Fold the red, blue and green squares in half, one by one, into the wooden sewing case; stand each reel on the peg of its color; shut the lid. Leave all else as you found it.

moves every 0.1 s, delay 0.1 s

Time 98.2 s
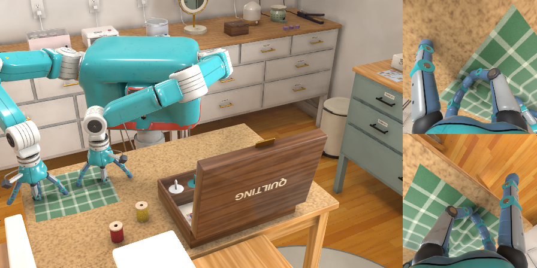C530 R378698491499600501470499595000t500497620i581500620m500511620r424500622e336615541 L424697512499600501531501405000t500510620i584500618m500498618r419500619e491621529

R501479501 L500479501501501500500t500493501m500501502
R501467501t500508495m500489494 L500468500t500493500m500504500
R500459501501500501500m500488494e501480507 L500460500500500500500t500494500m500506502
R500455501e502480507 L499456500t500494499m500507501
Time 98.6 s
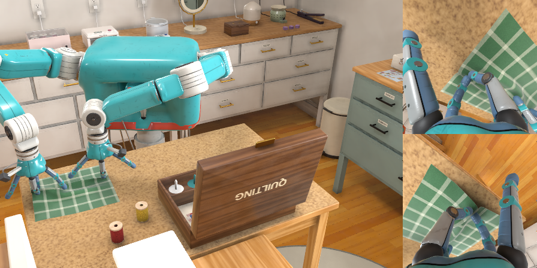C530 R379690491500600501470499595000t500498621i581500620m500511620r424500622e336612543 L424689512499600502530502405000t500505624i596500609m500494624r404500609e492617530

R501454501e501481508 L499454500t500495499m500509499
R500455501e501483508 L500454500t500499498m500503496
R500454501e502483508 L500454500
R501455502e504483507 L501455501t500498498
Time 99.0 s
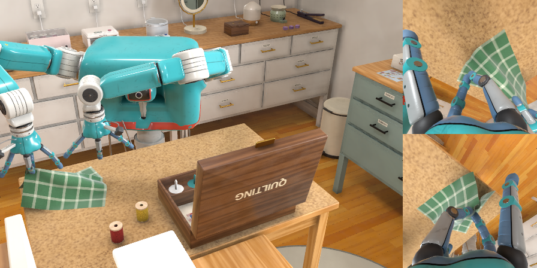C530 R379671491499600502470498595000t500498621i581500620m500511620r424500622e336603546 L424670512499600501530501405000t500505625i596500608m500495627r404500608e493608532

R503455501 L502455500t500496498m500505497
R509458501499502500500 L510459498499502500500t500495498i498500502m500507496r502500502
R518463501499503500500 L519463495499504499500t500496498i497500503r503500502
R527473501498505500500 L531473492498506499500m500506497r503500503
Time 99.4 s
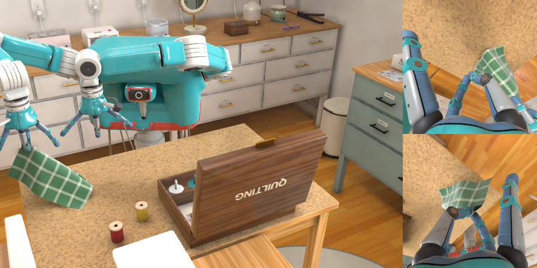C530 R380652491499600502471498596000t500498621i581500620m500510620r424500622e339596548 L426651512499600501529501404000t500504624i596500608m500494625r404500609e494600535

R534484502498507499500 L538484490498507499500i499500501
R538492502498508499500 L542493488498508499500m500506497
R539497502497508499500 L543497488497508499500t500497498m500506497r500500499e540495499
R539500503497508499500 L543499488497508500500e540496501
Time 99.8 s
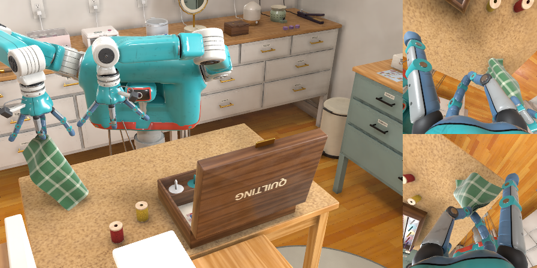C530 R394644491500600499480501598000t500497621i581500620m500510620r424500622e347592546 L441644507501600498519498402000t500504624i594500611m500494625r406500611e508595535

R539500504497508499500 L543499489497508500500
R540500503497509499500 L543500488498508499500m500506496
R540499502498509499500e529494495 L542500488498508499500r498500498
R540499502498508499500 L541500488497508499500i499500501
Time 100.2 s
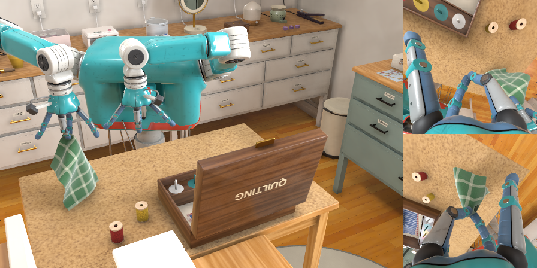C530 R411645492500600494493506600000t500497621i581500620m500510620r424500622e357590543 L460644502500600494507494400000t500504623i594500611m500494625r409500613e525595536

R540499503497508499500 L542499488497508499500m500507496r498500498
R540500503497508499500 L542499488497509499500t500496497i498500502r498500498
R539500503497508499500 L540500488498508499500i498500502r498500499
R533500503498506499500 L534500490498507499500t500497498
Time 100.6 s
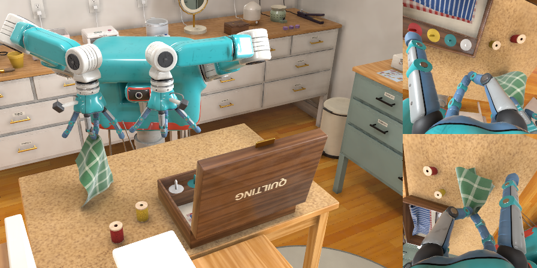C530 R428645492501600491505509599000t500497621i581500620m500510620r424500622e371589541 L478644496500599490494490401000t500504623i593500611m500494624r411500615e539597539

R525499502498505499500 L525499493498505499500
R513499501 L513498497i499500501m500506496r499500499
R504499501 L504498500
R500499501 Lt500497498r501500501
